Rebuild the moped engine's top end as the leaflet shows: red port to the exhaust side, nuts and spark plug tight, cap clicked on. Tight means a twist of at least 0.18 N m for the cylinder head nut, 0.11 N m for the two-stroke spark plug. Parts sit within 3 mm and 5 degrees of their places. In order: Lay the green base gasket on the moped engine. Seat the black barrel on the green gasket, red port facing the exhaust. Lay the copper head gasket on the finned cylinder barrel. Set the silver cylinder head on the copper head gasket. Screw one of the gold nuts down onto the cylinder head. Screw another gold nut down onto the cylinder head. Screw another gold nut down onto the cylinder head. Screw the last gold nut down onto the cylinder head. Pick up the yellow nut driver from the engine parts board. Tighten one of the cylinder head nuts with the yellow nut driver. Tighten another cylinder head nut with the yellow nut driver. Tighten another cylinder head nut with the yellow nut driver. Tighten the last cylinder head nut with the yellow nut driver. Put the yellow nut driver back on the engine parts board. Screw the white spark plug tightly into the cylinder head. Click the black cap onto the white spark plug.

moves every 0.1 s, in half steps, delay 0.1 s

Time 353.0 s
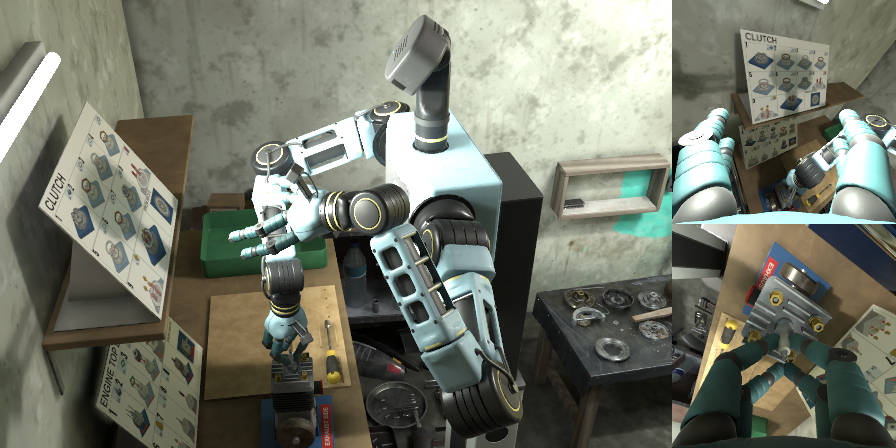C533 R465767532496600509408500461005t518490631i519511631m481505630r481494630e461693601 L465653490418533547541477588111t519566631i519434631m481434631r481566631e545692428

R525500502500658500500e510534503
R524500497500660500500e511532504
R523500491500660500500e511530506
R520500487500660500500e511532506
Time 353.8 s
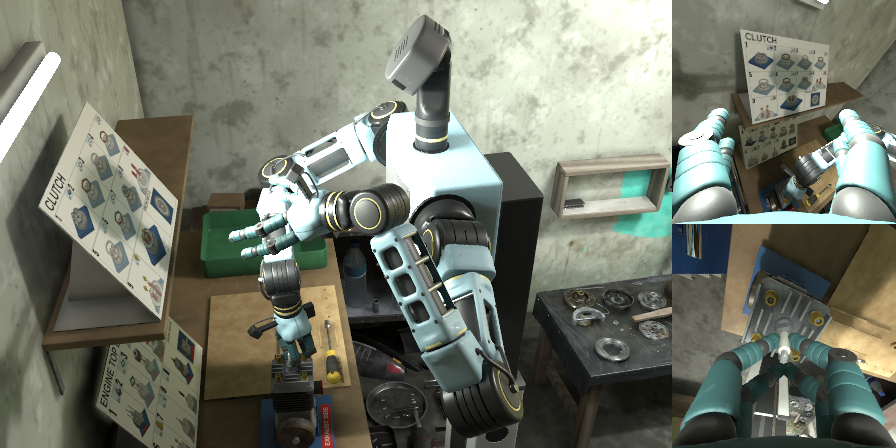C533 R471767530509599505458500591005t518490631i519511631m481505630r481494630e463702603 L465653490418533547541477588111t519566631i519434631m481434631r481566631e545692428

hold
hold
hold
R503500504500488500500t500506498i499490496m500492496r500508496
R501498508500472500500t499500500i500499500m500499500r500499500
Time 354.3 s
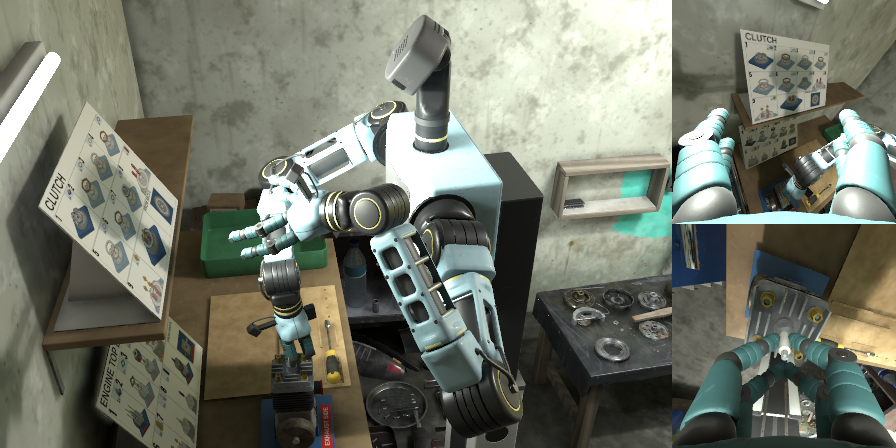C533 R471767530509599504464499593005t518490631i519511631m481505630r481494630e464702603 L465653490418533547541477588111t519566631i519434631m481434631r481566631e545692428

R498498512500430500500t500498500i500502500m500502500r500498500
R492498515500390500500t500496500i500504500m500504500r500496500
R486500516500360500500t500496500m500504500e489468492
R482498515500346500500t500498500e487462492
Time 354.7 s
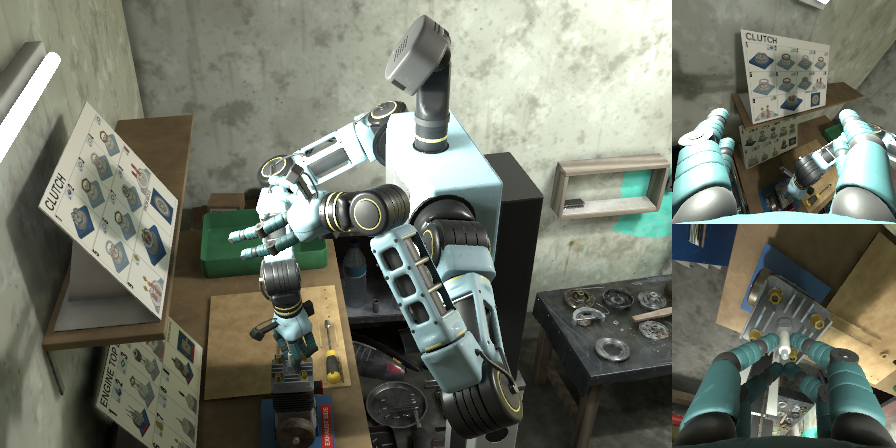C533 R470767531507599507437499578010t518487631i519514631m481507630r481491630e463701603 L465653490418533547541477588111t519566631i519434631m481434631r481566631e545692428

R479498511500342500500i500499500m500505500r500496500e488464490
R479498507500342500500i500499500m500505501r500496501e489466492
R480500501500342500500r500496501e491468491
R481500495500342500500t501500500e491468495
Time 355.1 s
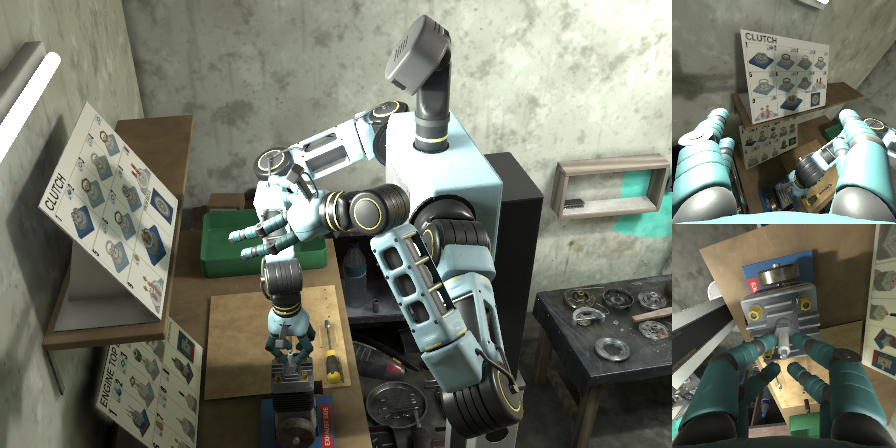C533 R467767532500600510400499502014t518485631i519515631m481512631r481488630e461695602 L465653490418533547541477588111t519566631i519434631m481434631r481566631e545692428

R482498490500340500500i500501500m500502500e493470493
R484498488500340500500e493472495
R490498485500340500500e495476493
R493498481500342500500e495476495
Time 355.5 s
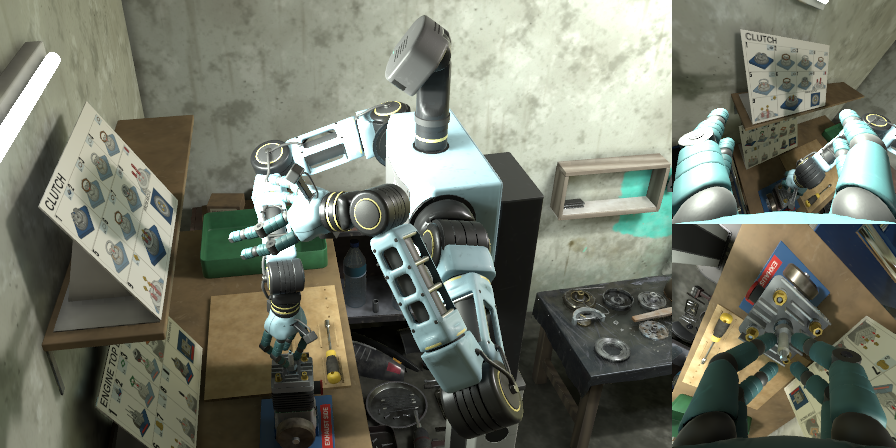C533 R463767530492600505444499417014t519485631i519515631m481515631r481485631e460689601 L465653490418533547541477588111t519566631i519434631m481434631r481566631e545692428

R499498480500342500500e497480492
R503498479500342500500e497480494
R509500480500340500500e497482496
R514500482500340500500e498482498
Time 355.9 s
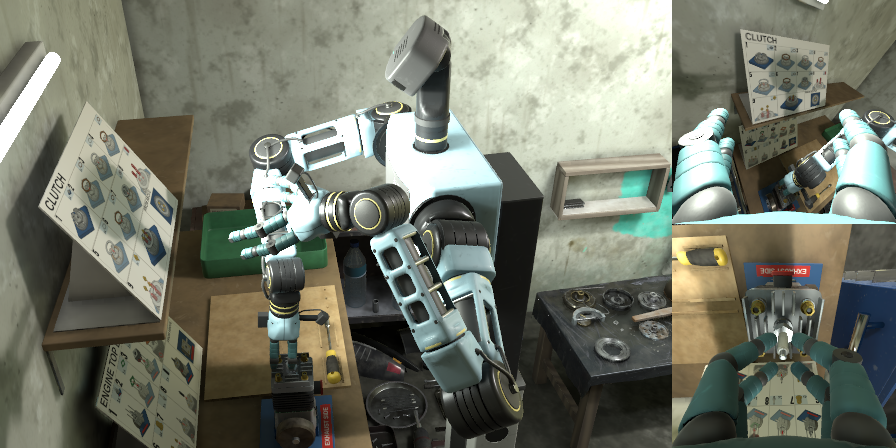C533 R462767527491600498518500402014t519485631i519516631m481515631r481485631e459686600 L465653490418533547541477588111t519566631i519434631m481434631r481566631e545692428

R518498487500340500500e498486500
R521498491500342500500e498486500
R523498495498342500500e499492496
R524498499498342500500e499492496
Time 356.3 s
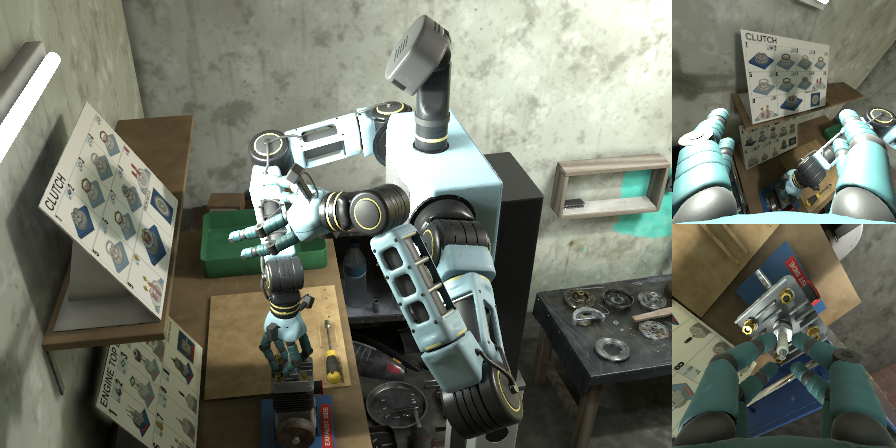C533 R465767524496600492588500453014t519485631i519516631m481515631r481485631e459684600 L465653490418533547541477588111t519566631i519434631m481434631r481566631e545692428

R523500505498340500500e500494498
R523500509500340500500
R520500513500340500500
R518500516500348500500
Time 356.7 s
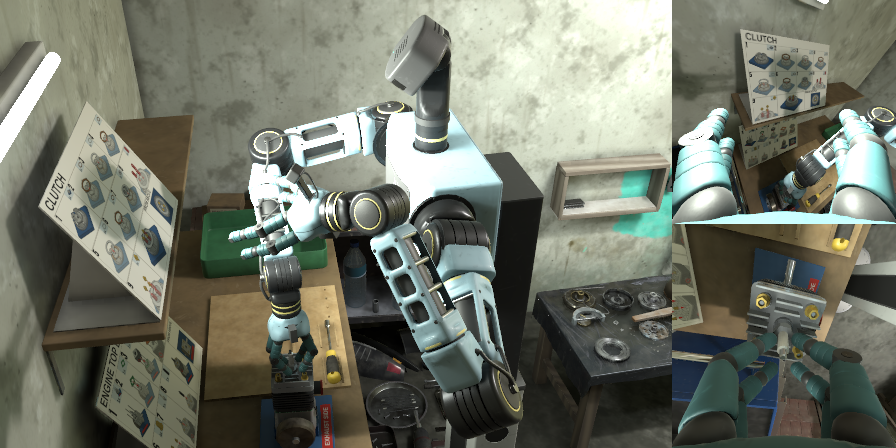C533 R469767524505600492587499549014t519485631i519516631m481515631r481485631e459683599 L465653490418533547541477588111t519566631i519434631m481434631r481566631e545692428

R512500514498390500500
R508500511498438500500
hold
R503500504
